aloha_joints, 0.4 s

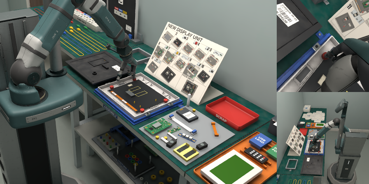R joints -97 36 105 18 0, -19 526 53, 3 -26 -96, -11 96 -26, 72, tips 15 -12 123, 16 106 124, 6 44 74. Torso joints 576. Base. Camera 1170 -360 900, -66 53 -53, 61 79 4
[-1.691, 0.620, 1.839, 0.308, 0.001, 0.75, 0.015, -0.012, 0.123, 0.016, 0.106, 0.124, 0.006, 0.044, 0.074, 0.576, 0.000, 0.000, 0.000]

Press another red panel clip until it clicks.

[-1.684, 0.678, 1.795, 0.375, 0.002, 0.73, 0.015, -0.013, 0.123, 0.015, 0.106, 0.123, 0.006, 0.044, 0.074, 0.574, 0.000, 0.000, -0.001]
